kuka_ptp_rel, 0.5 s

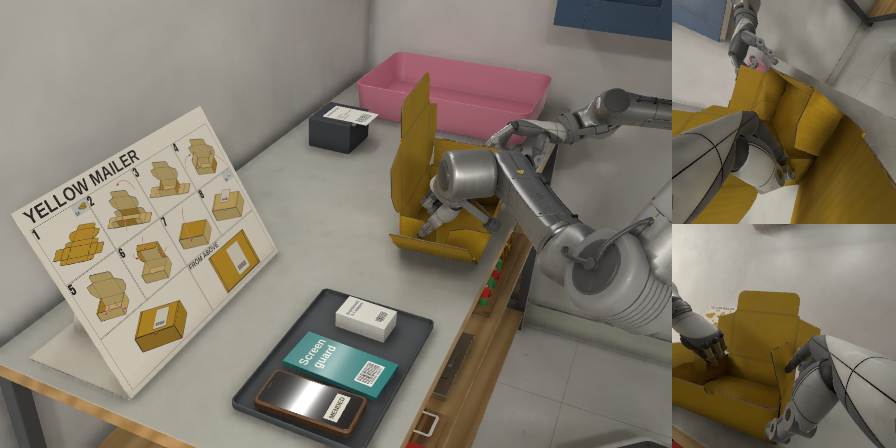R joints -9 24 -15 109 62 -27 -12, 524 -189 871, 30 62 -73, 87 13 47, 51, tips 11 5 134, 15 97 136, 7 47 81, -11 43 72. L joints 20 25 -49 97 32 -44 -45, 589 53 832, 50 2 -86, -5 100 0, 0, tips 17 -42 134, 18 -54 135, 7 -49 68, -11 -47 60. Torso joints 881. Base. Camera 210 1111 1512, 40 -75 -52, -88 -48 2

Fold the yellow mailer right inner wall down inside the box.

R: PTP_REL {A1 -0.28, A2 -1.01, A3 -0.45, A4 -0.09, A5 -1.32, A6 0.34, A7 0.08}
R: GRIP(51.5)
R: SET_index({index_x 1.1, index_y 0.6, index_z -0.3})
